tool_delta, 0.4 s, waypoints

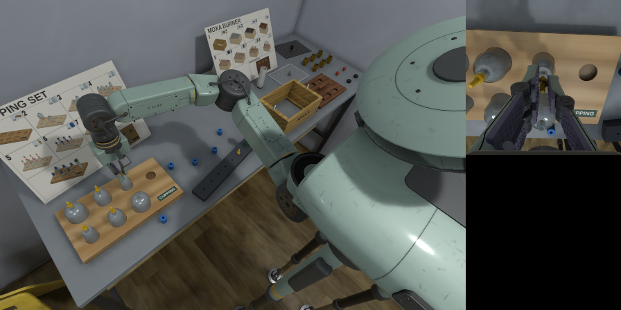R -270 680 432, 0 100 0, 70 0 72, 9. Base. Camera 1610, 9 79 61, 99 -11 0

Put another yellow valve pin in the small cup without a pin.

R500500506500500500498
